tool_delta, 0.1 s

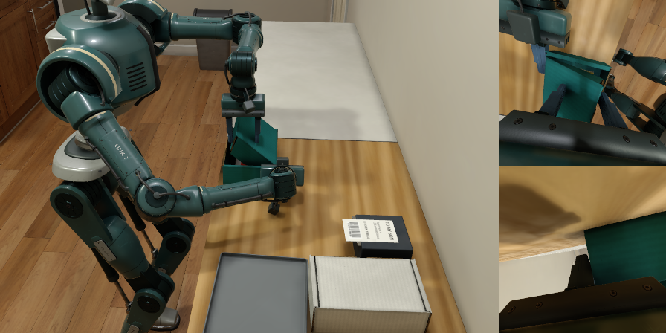R 92 769 1188, 5 37 93, -100 0 6, 0. L -14 677 1198, 1 100 0, -100 1 5, 60. Base. Camera 1673, 0 54 84, 100 0 0

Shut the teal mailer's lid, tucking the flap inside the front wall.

R500500500500500500500 L500500504502499500499 B500500500
